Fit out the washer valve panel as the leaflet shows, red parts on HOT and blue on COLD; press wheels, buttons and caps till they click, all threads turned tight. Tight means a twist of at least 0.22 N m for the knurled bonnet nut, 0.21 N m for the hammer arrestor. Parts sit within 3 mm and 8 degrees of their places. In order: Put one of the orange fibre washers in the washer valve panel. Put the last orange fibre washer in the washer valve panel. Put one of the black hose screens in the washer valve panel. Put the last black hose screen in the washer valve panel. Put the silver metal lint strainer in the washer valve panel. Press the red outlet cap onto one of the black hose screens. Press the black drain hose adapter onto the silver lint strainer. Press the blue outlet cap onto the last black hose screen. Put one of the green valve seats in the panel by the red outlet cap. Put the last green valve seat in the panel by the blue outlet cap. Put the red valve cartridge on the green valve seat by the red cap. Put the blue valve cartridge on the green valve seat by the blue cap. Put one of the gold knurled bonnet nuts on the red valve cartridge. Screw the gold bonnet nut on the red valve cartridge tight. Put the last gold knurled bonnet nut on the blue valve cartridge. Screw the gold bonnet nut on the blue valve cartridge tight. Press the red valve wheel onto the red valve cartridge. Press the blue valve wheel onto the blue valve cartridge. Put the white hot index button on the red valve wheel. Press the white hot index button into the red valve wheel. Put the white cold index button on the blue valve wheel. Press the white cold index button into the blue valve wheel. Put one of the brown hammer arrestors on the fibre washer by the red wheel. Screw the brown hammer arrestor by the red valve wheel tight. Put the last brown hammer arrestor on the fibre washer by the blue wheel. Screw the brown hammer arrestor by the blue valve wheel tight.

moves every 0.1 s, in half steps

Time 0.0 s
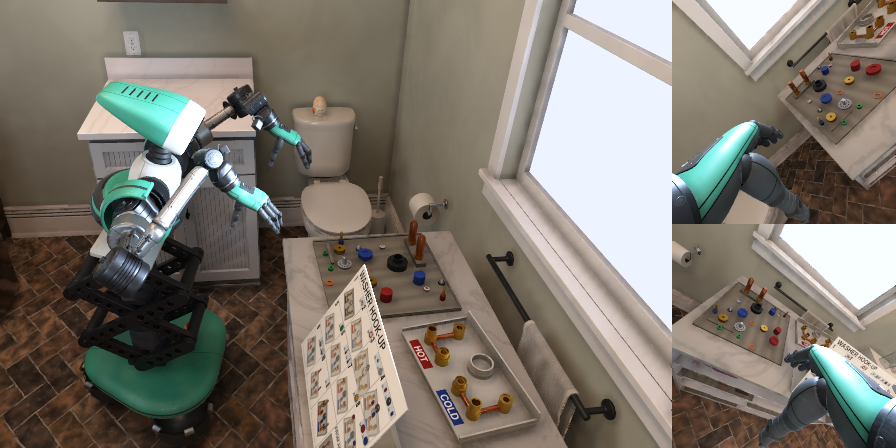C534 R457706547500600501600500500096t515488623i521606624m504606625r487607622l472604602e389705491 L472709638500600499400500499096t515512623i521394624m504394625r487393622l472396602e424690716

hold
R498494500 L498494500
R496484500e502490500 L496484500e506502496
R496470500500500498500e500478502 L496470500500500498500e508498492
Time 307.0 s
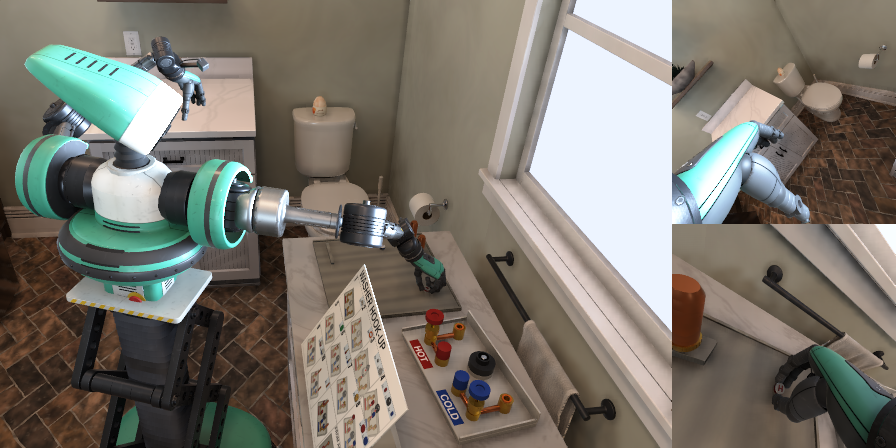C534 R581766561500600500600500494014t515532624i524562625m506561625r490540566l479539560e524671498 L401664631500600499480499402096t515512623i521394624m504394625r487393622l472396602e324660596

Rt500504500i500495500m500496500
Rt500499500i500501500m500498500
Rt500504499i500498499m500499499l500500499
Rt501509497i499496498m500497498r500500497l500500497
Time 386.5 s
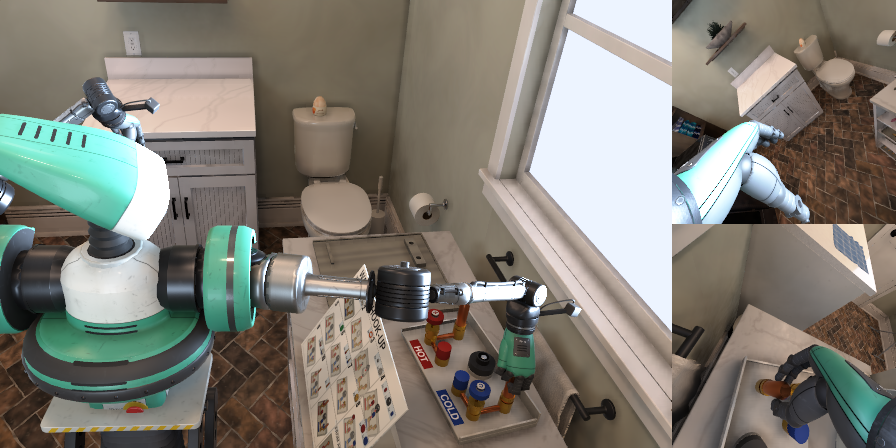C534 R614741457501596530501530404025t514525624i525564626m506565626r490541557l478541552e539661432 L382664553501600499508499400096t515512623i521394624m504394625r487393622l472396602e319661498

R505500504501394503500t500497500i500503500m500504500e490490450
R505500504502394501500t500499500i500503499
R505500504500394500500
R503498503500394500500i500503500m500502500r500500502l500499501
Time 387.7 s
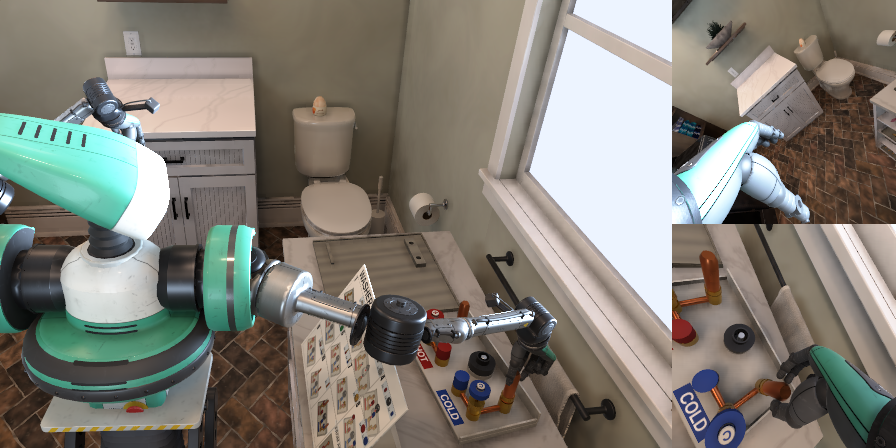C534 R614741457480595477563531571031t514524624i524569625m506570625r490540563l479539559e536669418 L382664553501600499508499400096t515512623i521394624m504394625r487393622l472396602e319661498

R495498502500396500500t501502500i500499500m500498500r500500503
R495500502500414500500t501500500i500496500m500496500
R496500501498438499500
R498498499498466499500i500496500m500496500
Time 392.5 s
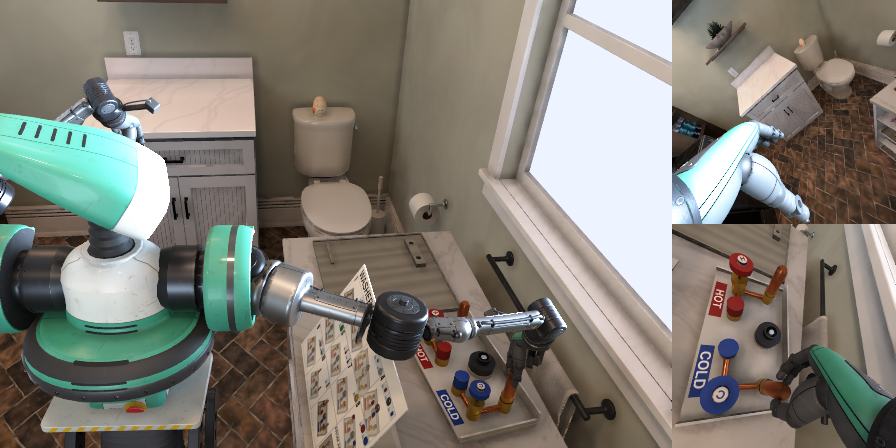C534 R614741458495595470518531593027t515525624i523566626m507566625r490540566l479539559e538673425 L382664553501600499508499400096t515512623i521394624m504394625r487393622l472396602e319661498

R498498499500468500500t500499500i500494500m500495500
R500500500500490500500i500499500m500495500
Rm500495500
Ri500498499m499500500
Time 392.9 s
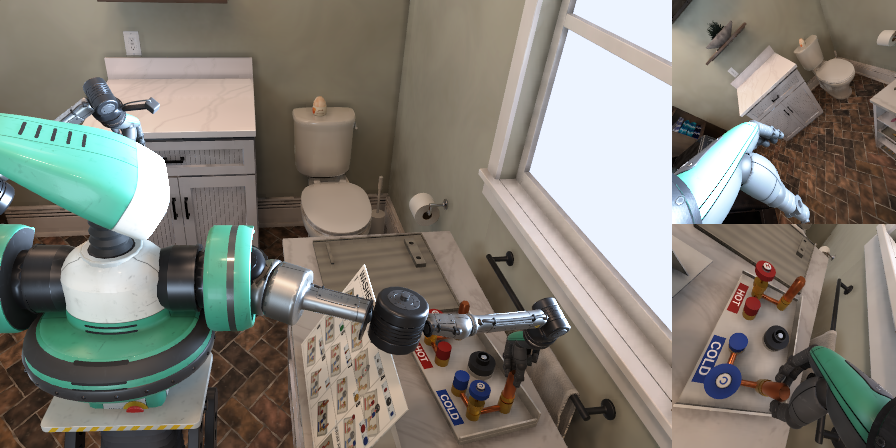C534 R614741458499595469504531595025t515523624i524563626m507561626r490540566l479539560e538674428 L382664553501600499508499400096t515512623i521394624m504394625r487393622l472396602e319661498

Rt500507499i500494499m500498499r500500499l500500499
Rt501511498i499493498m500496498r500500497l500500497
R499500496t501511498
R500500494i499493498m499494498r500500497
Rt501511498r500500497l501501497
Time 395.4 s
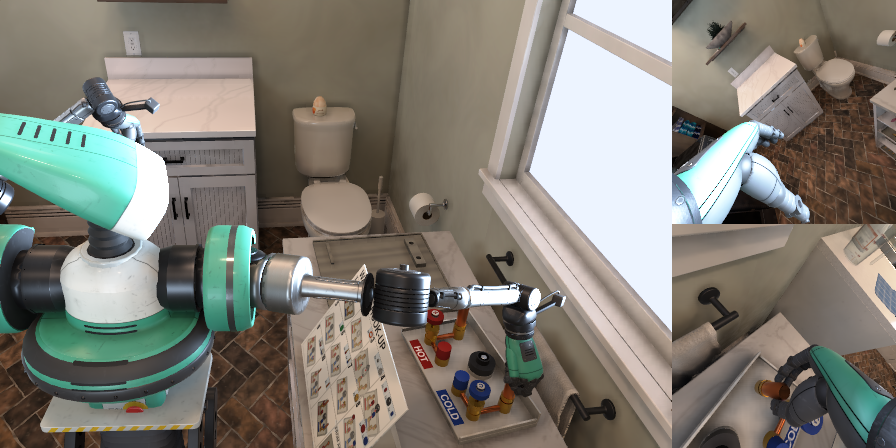C534 R614741456494595529524530408021t515525624i524561626m506561625r490543556l478541551e539660428 L382664553501600499508499400096t515512623i521394624m504394625r487393622l472396602e319661498

R493502502502606501500
R495502502502596501500
R497502503500574500500
Rt502508499i499496499m500496499
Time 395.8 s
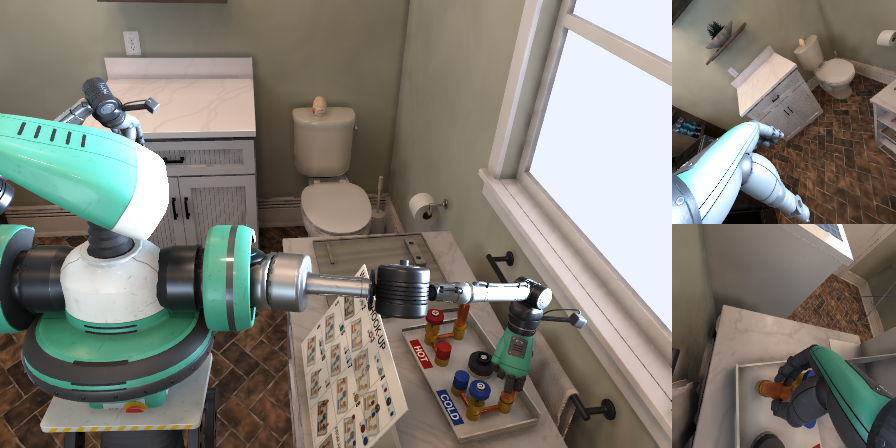C534 R613741456514595527460530414021t513525624i524560626m506561625r490543556l478541551e540664438 L382664553501600499508499400096t515512623i521394624m504394625r487393622l472396602e319661498

R504500501502486501500t501500500i500501500m500500501
R506500500502444501500t500499500m500501500
R506502500502414501500t500498500i500501500m500502500
R506500500502398501500t500498500i500502500m500503499
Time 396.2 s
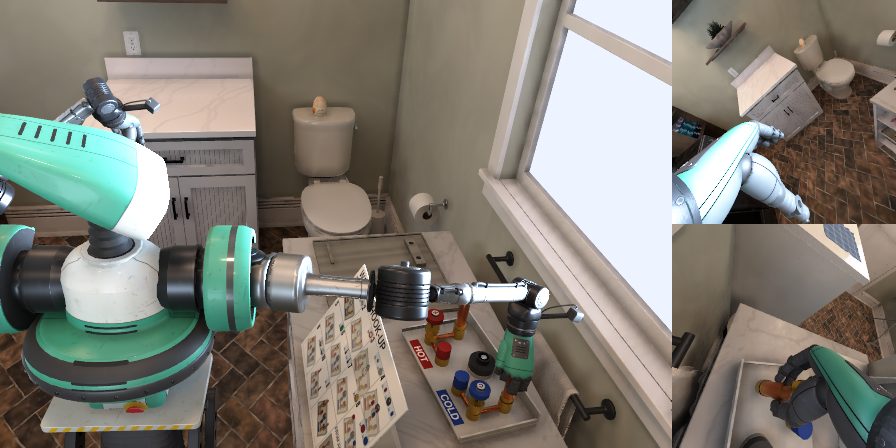C534 R614741456504595530491530405024t514524625i524562626m506563626r490543556l478541551e540662433 L382664553501600499508499400096t515512623i521394624m504394625r487393622l472396602e319661498

R508500503500394500500t500497500i500503500m500503500
R507498505500394500500t500497500i500508500m500506500r500498504l500498502
R505498504500394500500t501500500i500506500m500505500l500498505
R503500503500394500500t501503500r500498507l500499504
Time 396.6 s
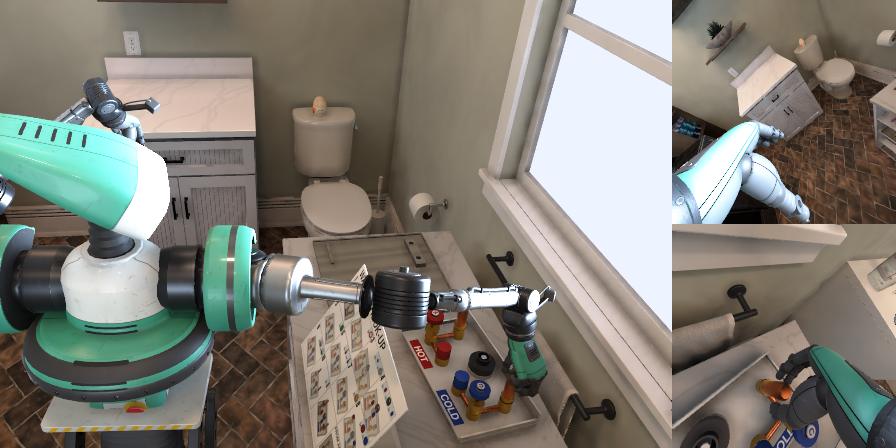C534 R615741457481595523562530427033t514521625i524569626m506568626r490542558l478540553e537658424 L382664553501600499508499400096t515512623i521394624m504394625r487393622l472396602e319661498

R503500503499394502500r500500504l501499506e488506462
R502500505499392502500r500500504
R502500505500392500500r500500502l501500504
R501500504500394500500r500500502l500500502
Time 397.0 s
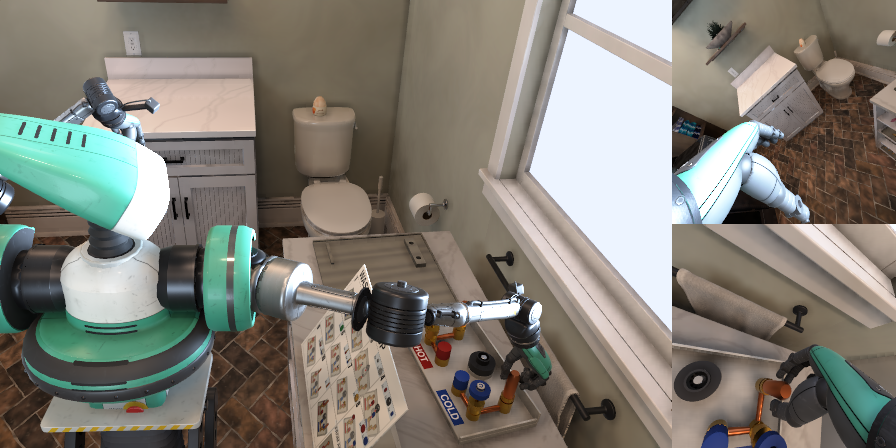C534 R615741457470595501595530495031t515524625i524570626m506569625r490541564l479539558e535661417 L382664553501600499508499400096t515512623i521394624m504394625r487393622l472396602e319661498

R498498506500394500500r500500502
R496500505500394500500
R497500503500394500500r500499501
R497500503500392500500r500499501
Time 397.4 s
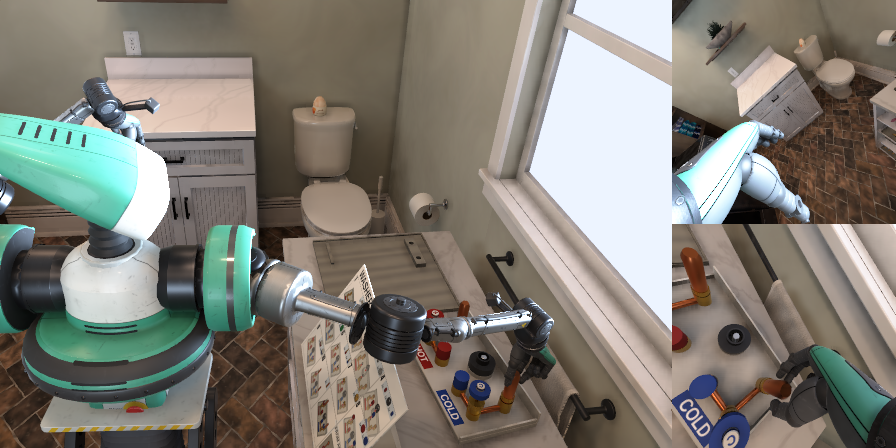C534 R614741457478595479570531564031t515524625i524570626m506569625r490541565l479539559e535668417 L382664553501600499508499400096t515512623i521394624m504394625r487393622l472396602e319661498

R495500502499392502500
R495498502500404500500t500506500i500493500m500495500
R497498503500426500500
R496498501500452500500t500506500i500492500m500495500
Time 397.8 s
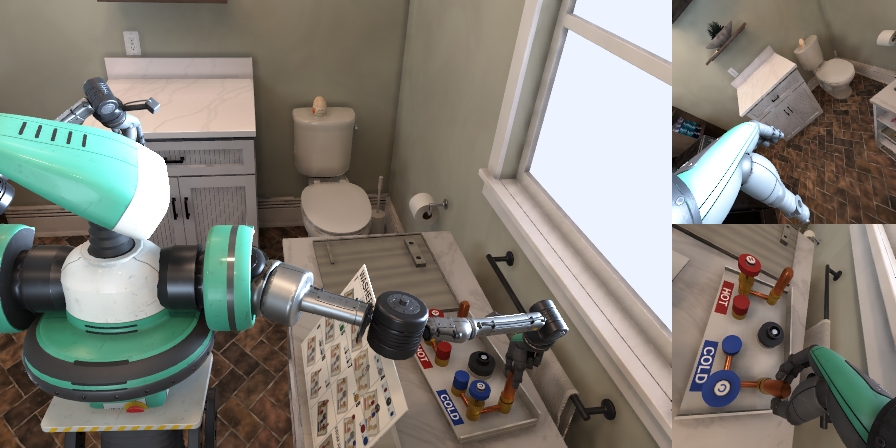C534 R614742457496595469513531594024t515528625i524566626m506566626r490540566l479539559e538673426 L382664553501600499508499400096t515512623i521394624m504394625r487393622l472396602e319661498

R498498499t500500499i499497499m500494500
R501500498498496499500t500502499i499496499m500499500
Rt500508498i499493498m500497498r500500499
Rt501514497i499492498m500496497r500500497l501500498
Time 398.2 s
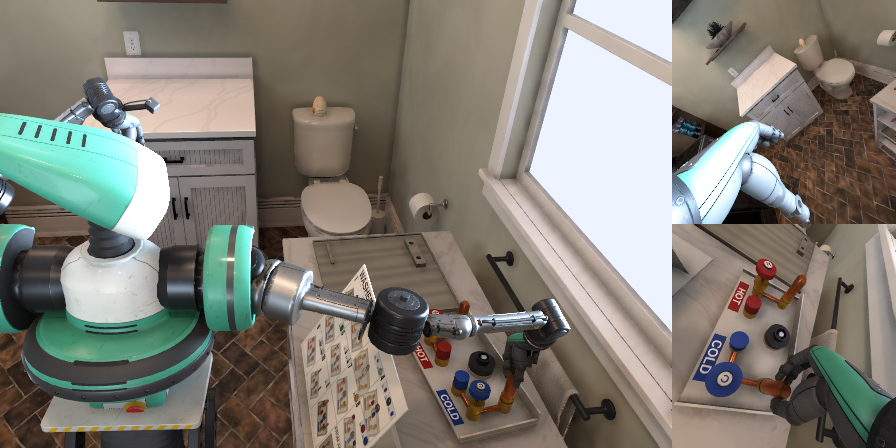C534 R614742457499595469504531595023t515527625i524564626m506564626r490540566l479539559e538674428 L382664553501600499508499400096t515512623i521394624m504394625r487393622l472396602e319661498

R501500498500512500500t501517496i499490497m500493497
R503500499500532500500i498490497r500500497l501501497
R503500499500560500500r500500497l501500497
R505500498500586500500r500500497
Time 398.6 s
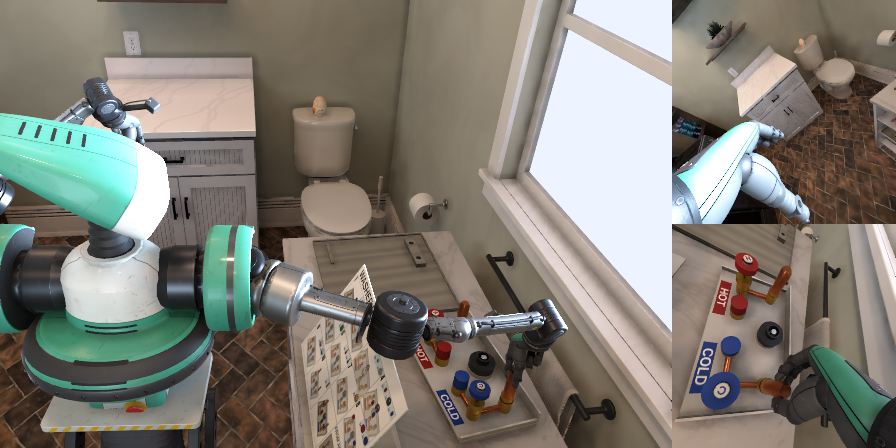C534 R614742457492595470527531591021t514528625i525563626m507565625r490540562l479539556e537673423 L382664553501600499508499400096t515512623i521394624m504394625r487393622l472396602e319661498

R506500496500602500500r500500497l500500498
R506500494500606500500
R505500493500606500500r500500497l500500498
R503500492501606498500
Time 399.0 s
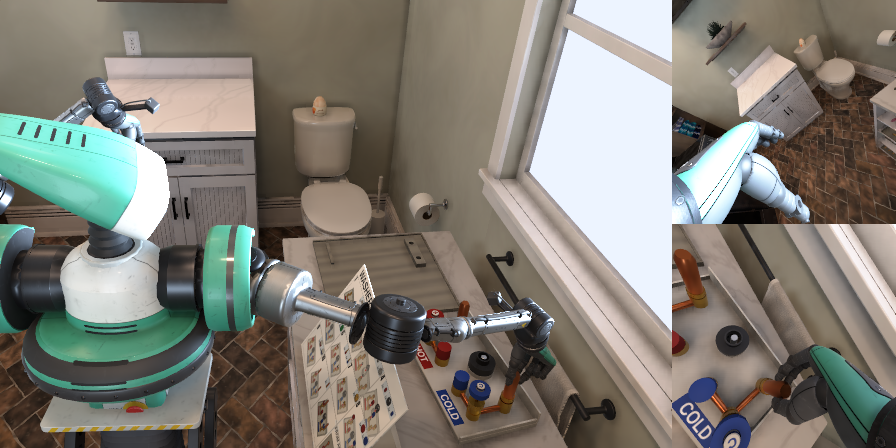C534 R614741457473595485583531546021t514528625i525563626m507564625r491540559l479539554e535666416 L382664553501600499508499400096t515512623i521394624m504394625r487393622l472396602e319661498

R502500494500608500500r500501498l500501498
R500500494500608500500
R500500494500608500500
R498500493500608500500t504516495r499501499l500501499
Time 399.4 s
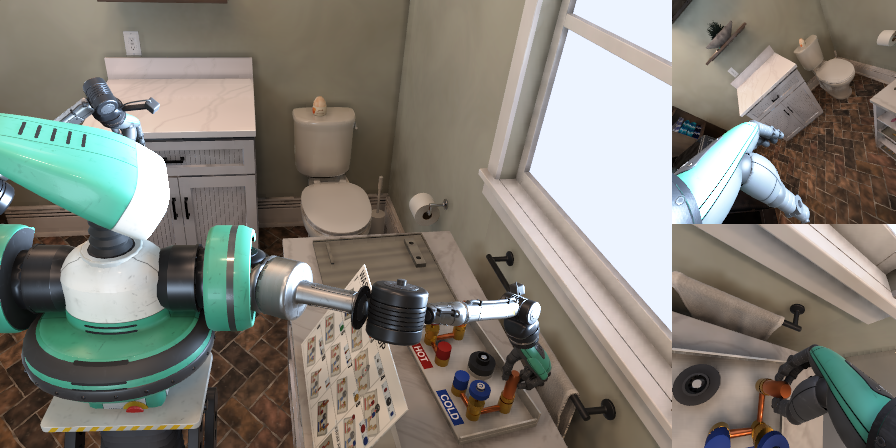C534 R615741457471595509591530472020t514528625i524563626m507564625r491541558l479540552e536659419 L382664553501600499508499400096t515512623i521394624m504394625r487393622l472396602e319661498

R498500495500608500500
R496500494500606500500
R495500496500606500500r500501499l500501499
R495500496500608500500
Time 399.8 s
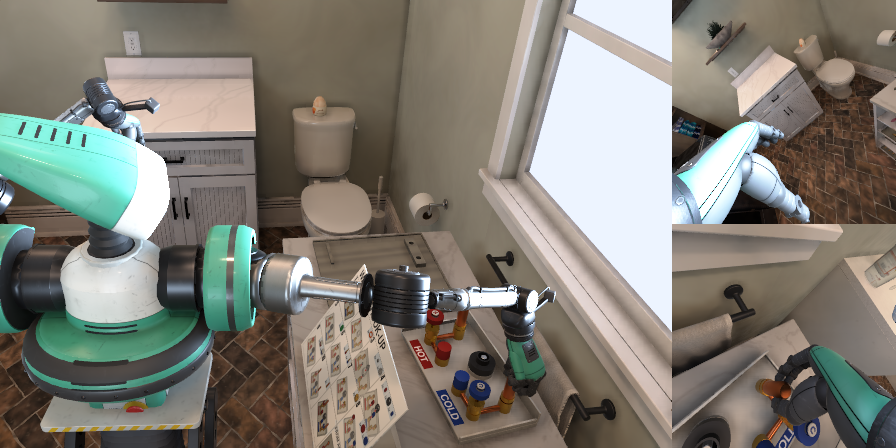C534 R614742456487595527544530415020t514528624i524563626m506564625r490542557l478541551e538658427 L382664553501600499508499400096t515512623i521394624m504394625r487393622l472396602e319661498

R494500498502608501500
R494500498502608501500
R496500501502596501500
R497500501500574500500
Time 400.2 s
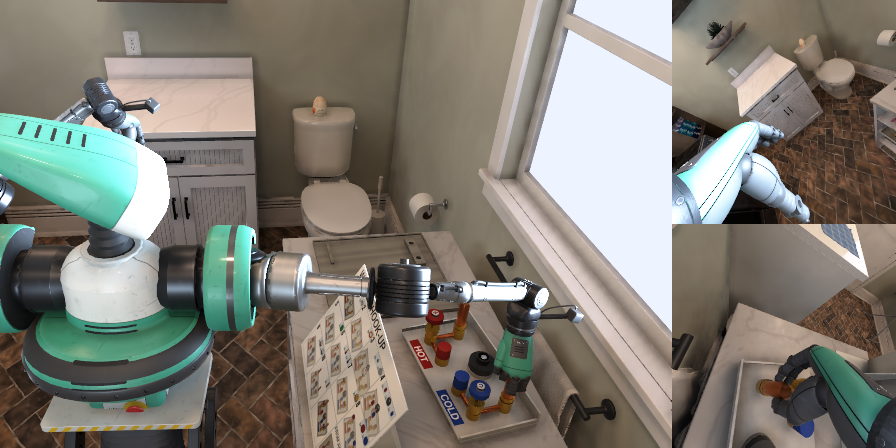C534 R614742456510595528472530409020t514528624i524562626m506563625r490542556l478542551e540663437 L382664553501600499508499400096t515512623i521394624m504394625r487393622l472396602e319661498

R500500500502534501500t502508498i499496499m500497499
R503500499502488501500t501500500i500501500m500499500
R505500498502446501500t500499500m500501500
R507500498502414501500t500499500i500502500m500502500e495482454
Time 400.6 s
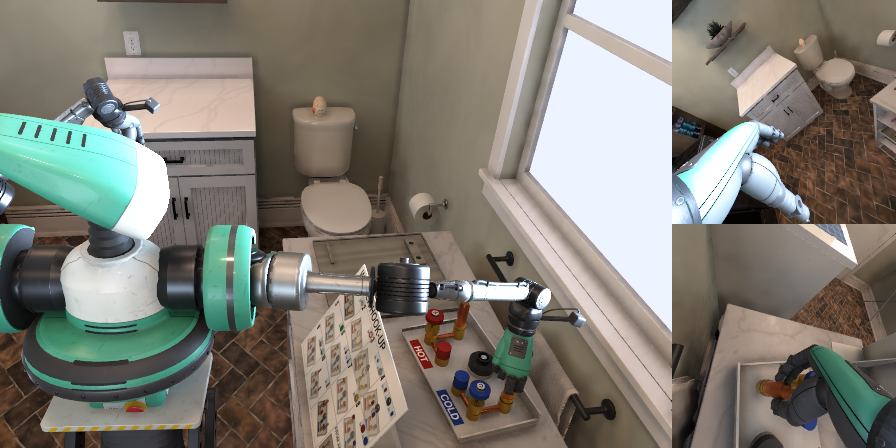C534 R614742456509595529475530408023t514525625i524563626m506564625r490542556l478542551e540663437 L382664553501600499508499400096t515512623i521394624m504394625r487393622l472396602e319661498

R506500500501398503500t500499500i500502500m500503500
R506498502499394502500t500499500i500503500m500503500
R505498504500394500500t500497500i500504500m500504500
R503498503502394501500t500497499i500503500
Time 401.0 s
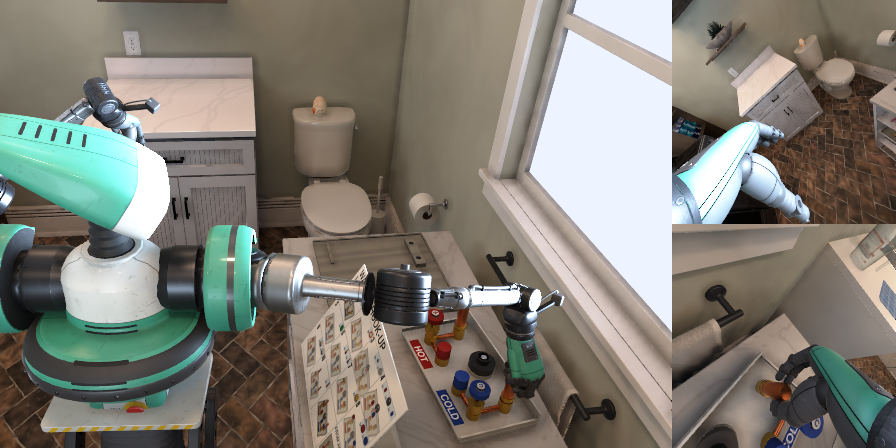C534 R615742456486596526547530417029t514523625i524566626m506567625r490542556l478542551e538659427 L382664553501600499508499400096t515512623i521394624m504394625r487393622l472396602e319661498

R503500503502394501500t500499500i500503500r500499502l500499501
R504500506500394500500t500501500i500502500r500497503e488510460
R504500508500394500500t501502500r500499506l501498505
R502500505500396500500t501502500r500499504l501499503
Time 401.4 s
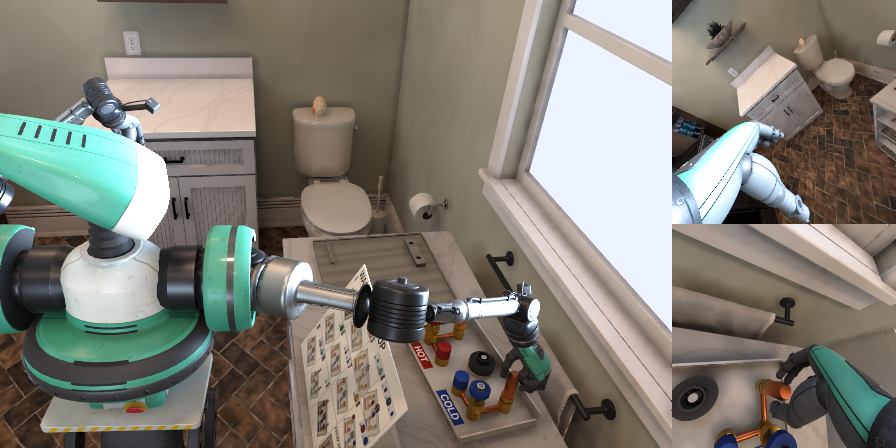C534 R615742457471595507592530476032t514523625i524569626m506569625r490540559l478541553e536660419 L382664553501600499508499400096t515512623i521394624m504394625r487393622l472396602e319661498

R501498504500396500500r500500503l501499506
R498498506500394500500r500500502
R496500505499394502500r500500502l500499504
R496500505499394502500r500500502l500500502
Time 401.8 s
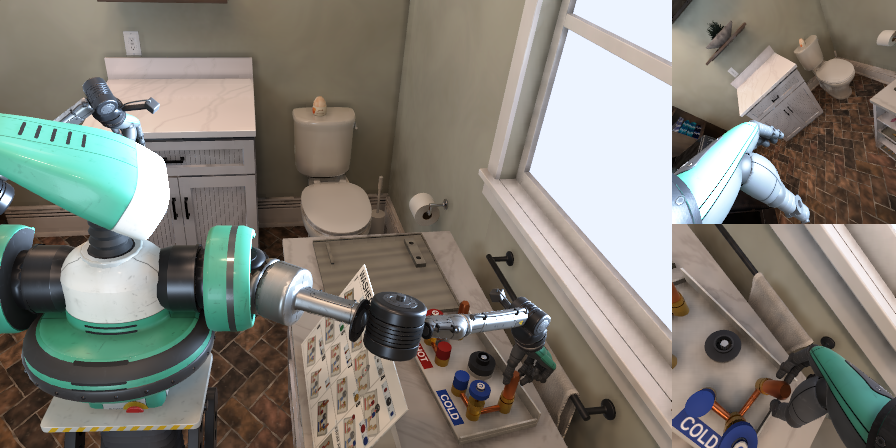C534 R615742457474595484582531548030t515524624i524569626m506569625r490540563l479539558e535666417 L382664553501600499508499400096t515512623i521394624m504394625r487393622l472396602e319661498

R496500505500394500500r500500502l500500501
R495500502500392500500r500500502
R496500501500404500500t500505500i499494500m500495500
R495498502500426500500
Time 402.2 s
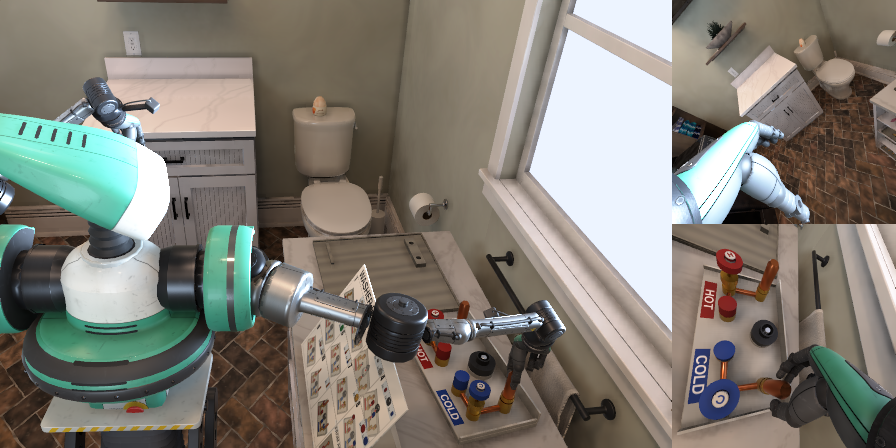C534 R614742457492595470525531592029t515525624i524568626m506568625r490540565l479539559e537673424 L382664553501600499508499400096t515512623i521394624m504394625r487393622l472396602e319661498

R496498501500454500500t500505500i500493500
R500498500500480500500t500500499i500498499m500495500
Rt500501499i500497499m500499500
Rt500507498i499495498m500498499
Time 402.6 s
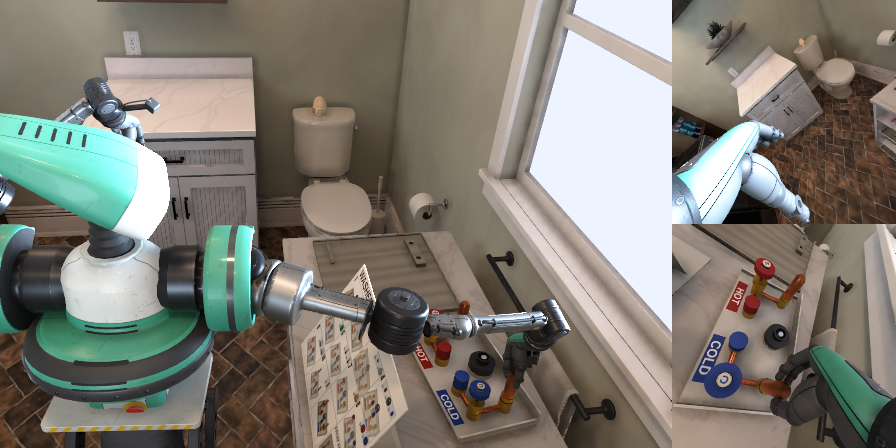C534 R614742457499595469505531595024t515526624i524565626m506564626r490540565l479539559e538674428 L382664553501600499508499400096t515512623i521394624m504394625r487393622l472396602e319661498

Rt501513497i499492498m500497498r500500497l500500497
R501498498500514500500i499493498l501500497
R501498498500536500500t501511498r500500497
R503500499498564499500m500496498r500500497l501501498
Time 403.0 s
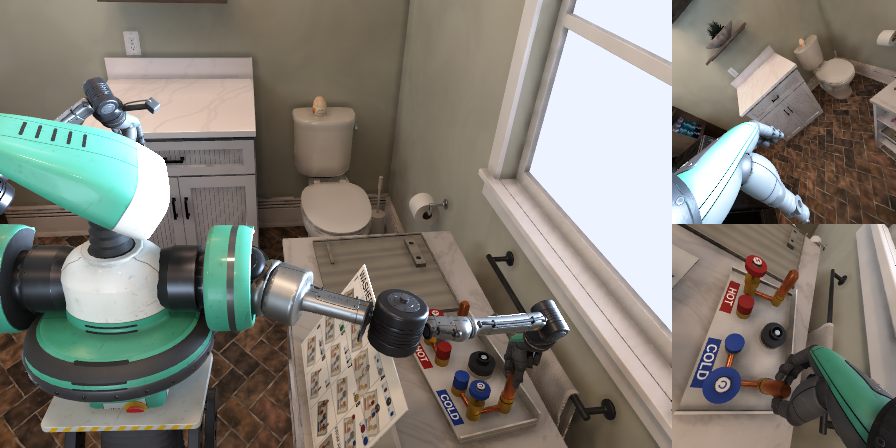C534 R614742457495595469517531594022t514528624i524564625m506564625r490540563l479539557e538673425 L382664553501600499508499400096t515512623i521394624m504394625r487393622l472396602e319661498

R505500498498590499500l501500498
R506500496501606498500t503512497i498492498m500495498r500500497l500500498
R505500493501610498500t503511497i498493498r500500497l500500498
R502500494501610498500t503513497i498492498l500500498
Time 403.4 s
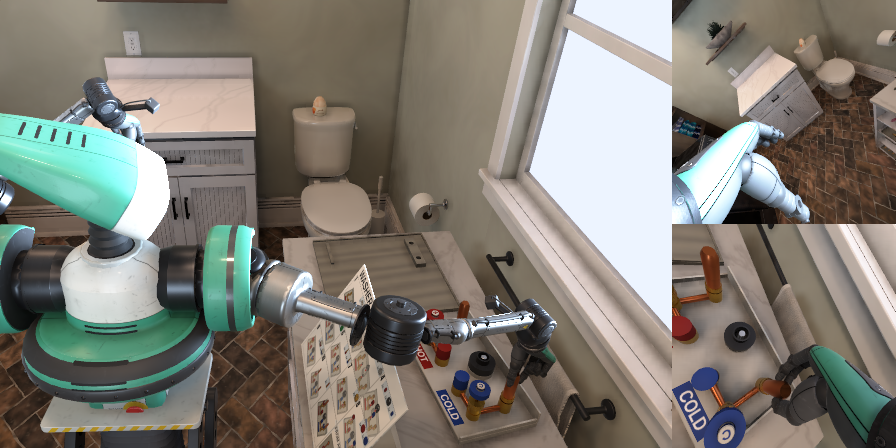C534 R615742457476595481576531557021t514528624i524564626m507564625r490540559l479540554e535668417 L382664553501600499508499400096t515512623i521394624m504394625r487393622l472396602e319661498

R502500494500612500500t503511497i499493498r500501498l500501498
R500500494502612501500t503510498m499496499l500501498
R500500494501612498500r500501499
R499500496500612500500r499501499l500501499
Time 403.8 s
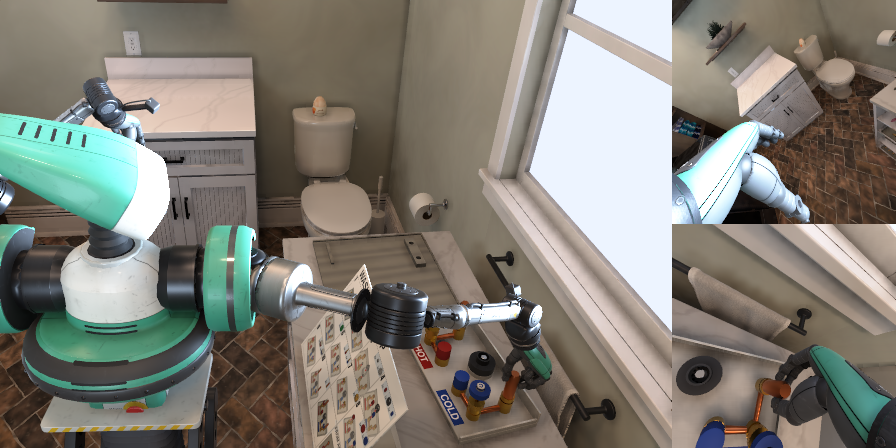C534 R615742456471595505594530482021t515528624i524564625m506563625r491541558l479541552e536660418 L382664553501600499508499400096t515512623i521394624m504394625r487393622l472396602e319661498

R498500495500612500500
R497500497500612500500t503513497r499501499l500501499
R497500497500610500500t503514496i498492498m500497499r500501499
R496500499500610500500t504516496m500496499r500502499
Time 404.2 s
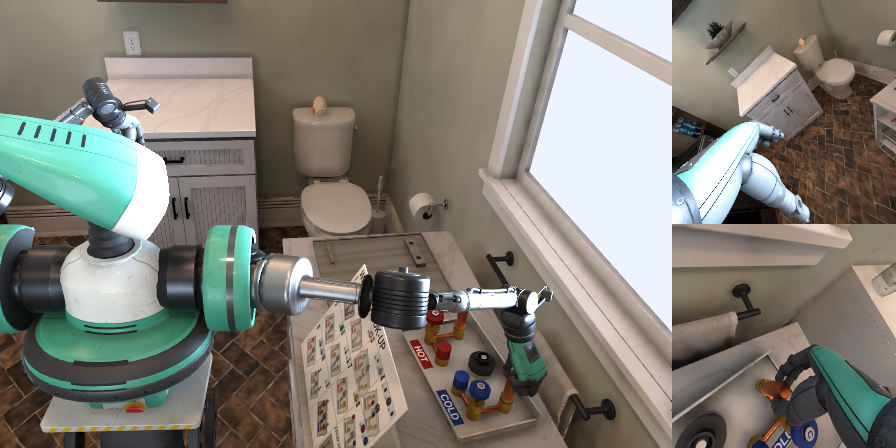C534 R614742456485595526550530419021t514527624i524563625m506563625r490542556l478542551e538658426 L382664553501600499508499400096t515512623i521394624m504394625r487393622l472396602e319661498

R496500499500612500500
R496500501500612500500
R496500501503612499500
R497500501503600499500
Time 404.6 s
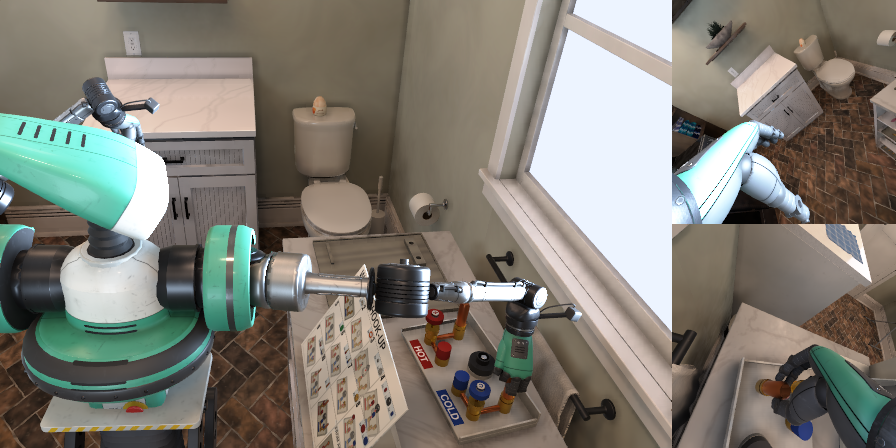C534 R613742456510595529474530408021t514528624i524563625m505563625r490543556l478542551e540663436 L382664553501600499508499400096t515512623i521394624m504394625r487393622l472396602e319661498

R497500501502578501500
R502500501502536501500t502508498i499496499m500498499
R504500499502482501500t499500500i501500500m500500501
R506500496502436501500t500499500i500501500m500501500
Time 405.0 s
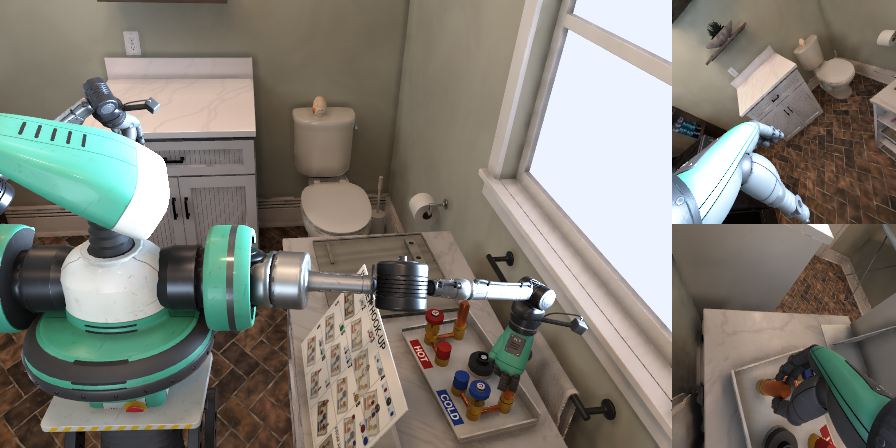C534 R613742457517595525451530418021t514527624i524564626m505563625r490543556l478542551e540665441 L382664553501600499508499400096t515512623i521394624m504394625r487393622l472396602e319661498

R508500496502408501500t500498500i500501500m500502500
R507500498502394501500t500499500i499503500m500503500
R506500502500388500500t500498500i500503500m500503500e492480444
R505498504500388500500t500498500i500503500m500503500
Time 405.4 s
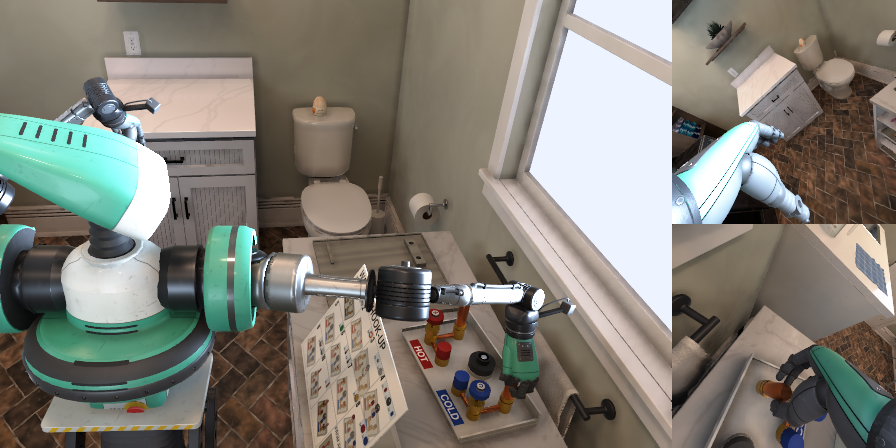C534 R614742456495595529520530407027t514524625i523566626m505566625r490543556l478542551e539660430 L382664553501600499508499400096t515512623i521394624m504394625r487393622l472396602e319661498

R505498504501390503500i500502500
R505498504501390503500t501500500i500502500m501502500r500498504l500498504
R504500506500390500500t501501500r500499503l500499503
R502500505500390500500r500498507l501498506
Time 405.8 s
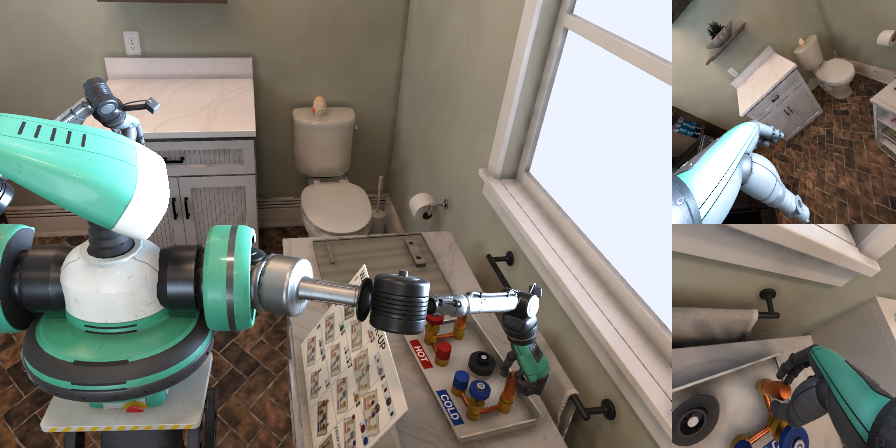C534 R615742457474595515583530453031t514523625i523569626m506568625r490541559l478540553e537658421 L382664553501600499508499400096t515512623i521394624m504394625r487393622l472396602e319661498

R502500505500390500500r500500504
R500498506502390501500t500501500m500501501r500500504l500500503
R498498506500390500500r500500502l500500502
R498500506500400500500t500507500i500494500m500495500r500499503l500499503
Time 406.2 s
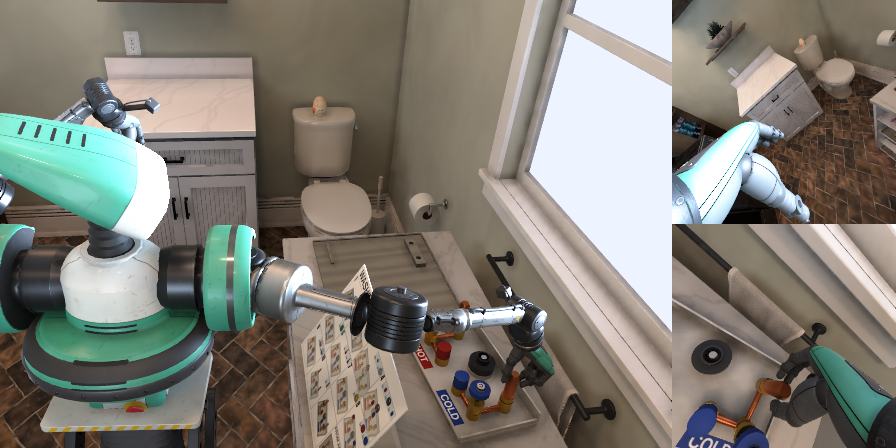C534 R614742457471595490591531529030t515524625i524569626m506569626r490541563l478540557e535663417 L382664553501600499508499400096t515512623i521394624m504394625r487393622l472396602e319661498

R499500504500418500500l501499502
R499500502500444500500t500506500i500494500m500494500
R500500500500474500500t500500499i500499499m500495500
Rm500495500
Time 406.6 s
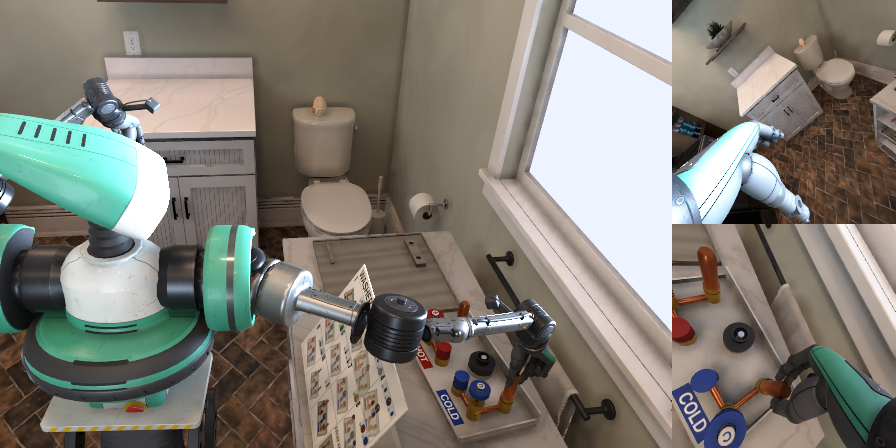C534 R615742457478595479570531564023t515527625i524565626m506563626r490540566l479539559e536668418 L382664553501600499508499400096t515512623i521394624m504394625r487393622l472396602e319661498

Rt500508498i500496499m500499499
Rt501514497i499494499m500497498r500500498l500500498
R498498499500508500500t501520495i499491498m500494497r500500497
R501498498500520500500t502526492i498488496m500489495l501500497
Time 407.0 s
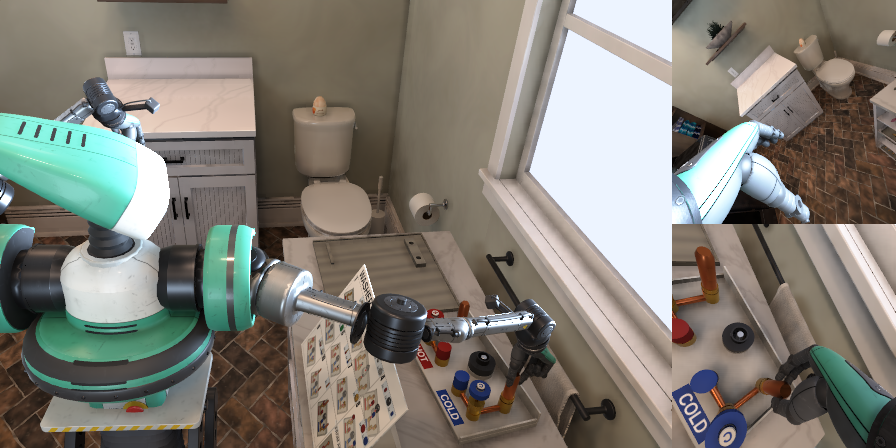C534 R615742457477595480573530561021t515528625i524564626m506564626r490540564l479539558e536668417 L382664553501600499508499400096t515512623i521394624m504394625r487393622l472396602e319661498

R503500497500534500500i498487496r500500497
R501500496500546500500t503526491i498487496m499487494r500500497l501501497
R501500496500554500500t504528490i498486496
R501500496500556500500t504530489i497486495m499485493r500500497l500500498
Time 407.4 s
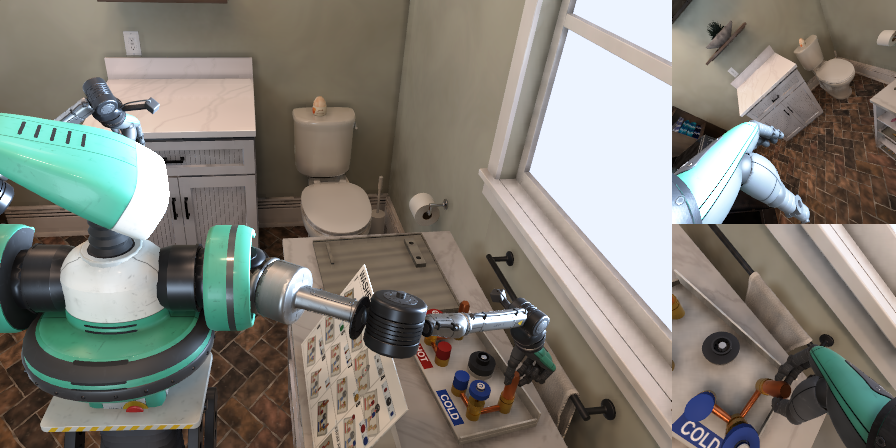C534 R615742457472595490590530532019t514529625i525563625m506563625r490540560l479540555e535664416 L382664553501600499508499400096t515512623i521394624m504394625r487393622l472396602e319661498

R501500496500556500500i497486495l500500498
R501500496499556502500t505532487i497485495m499485493r500501497l500500498
R501500496499556502500t505533487l500501498e501490509
R501500496500554500500t506534486i497484494m499484492
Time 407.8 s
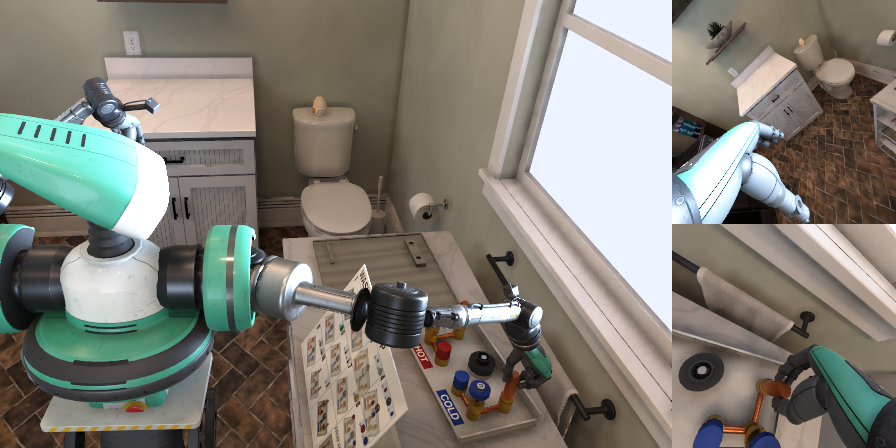C534 R615742457471596502595530493019t514529625i525562625m506563625r490541558l479540552e535660417 L382664553501600499508499400096t515512623i521394624m504394625r487393622l472396602e319661498

R501500496500554500500r500501499l500501499
R499500496499556502500l500501499
R499500496499556502500m500485493r499501499
R499500496499556502500
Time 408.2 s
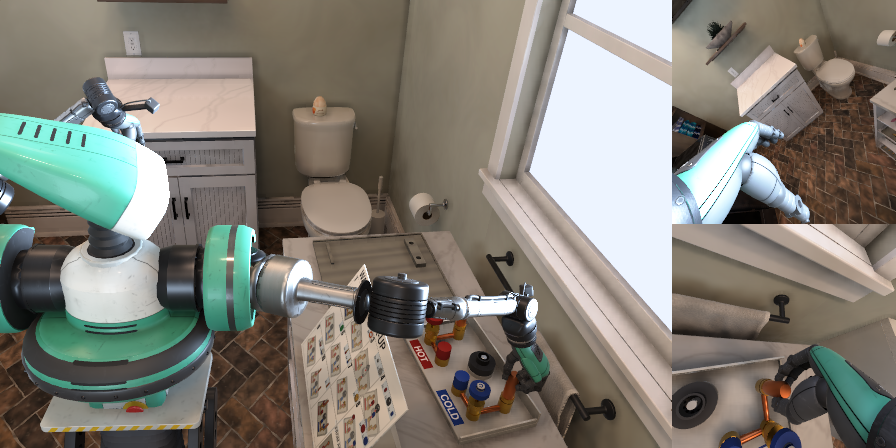C534 R614742456474596514584529455019t514529625i525562625m505562625r490542557l478541551e536658420 L382664553501600499508499400096t515512623i521394624m504394625r487393622l472396602e319661498

R499498496499556502500
R499498496499556502500
R499500496500556500500
R499500497502556501500
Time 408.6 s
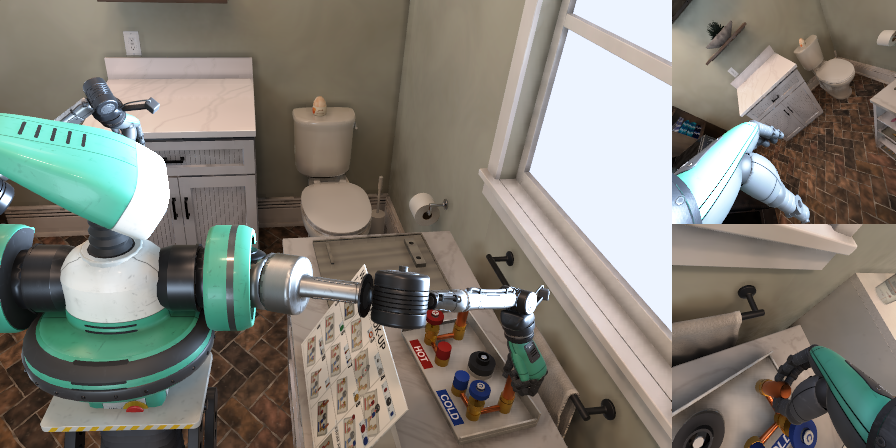C534 R614742456483596523559529425019t512529625i525562625m506563625r490542556l478541551e537658424 L382664553501600499508499400096t515512623i521394624m504394625r487393622l472396602e319661498

R499498497502556501500
R499500497501556503500t509534485m500484492r500501499l500501500
R497500497501556503500t511534486m499483492
R497500497502556501500t514535486
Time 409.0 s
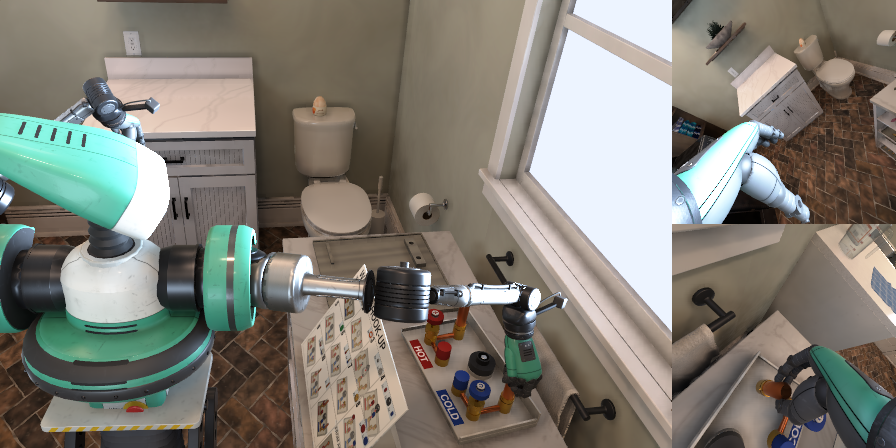C534 R614742456494596529524529407018t508529624i525560625m507564625r490543556l478542551e539659429 L382664553501600499508499400096t515512623i521394624m504394625r487393622l472396602e319661498

R497500497502556501500
R497498497502556501500t517534486
R499500497501548503500
R501500498501534503500t520534485
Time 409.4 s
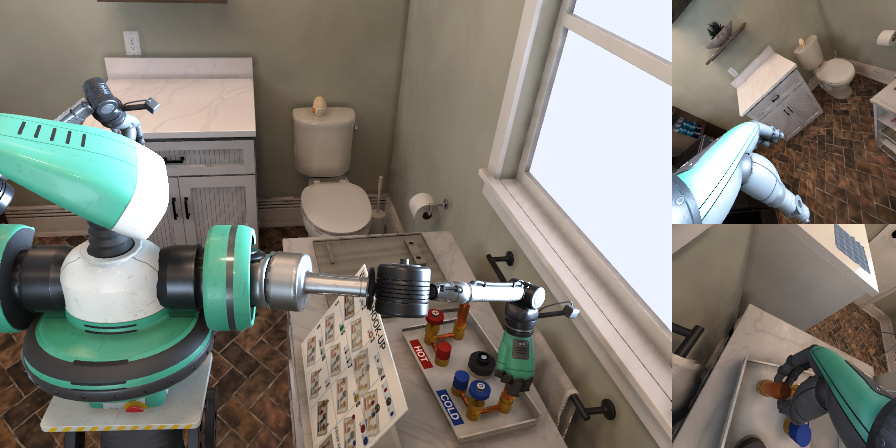C534 R614742456505596529490529405016t505531623i525560625m505562625r490543556l478542551e540661434 L382664553501600499508499400096t515512623i521394624m504394625r487393622l472396602e319661498

R501500498504524501500
R501500498500492500500t523534485i496485494
hold
hold
